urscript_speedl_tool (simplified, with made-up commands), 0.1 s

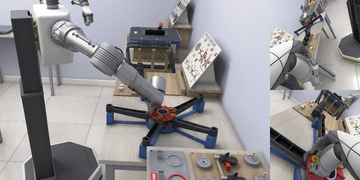R 115 749 1223, -1 100 0, 7 0 100, 24, tips 15 31 133, 29 71 135, 6 71 134, -11 47 60. L -362 528 2119, 0 100 0, -54 0 84, 4, tips 17 -36 122, 19 -66 124, 7 -47 80, -11 -43 71. Base. Camera 1620, 2 46 89, 100 -4 0

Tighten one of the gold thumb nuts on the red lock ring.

right: speedl(in_tool([0.000, 0.000, 0.000, 0.00, 0.00, 0.00]), a=5)
right: rq_move(186)
right: set_thumb([0.003, 0.022, -0.001])
right: set_index([-0.011, -0.011, -0.002])
right: set_middle([0.006, -0.025, 0.002])
right: set_ring([0.000, -0.015, 0.050])
left: speedl(in_tool([0.000, 0.000, 0.000, 0.00, 0.00, 0.00]), a=5)
left: rq_move(246)
left: set_thumb([0.000, 0.000, 0.000])
left: set_index([0.000, 0.000, 0.000])
left: set_middle([0.000, 0.000, 0.000])
left: set_ring([0.000, 0.000, 0.000])
set_base([0.000, 0.000, 0.00])
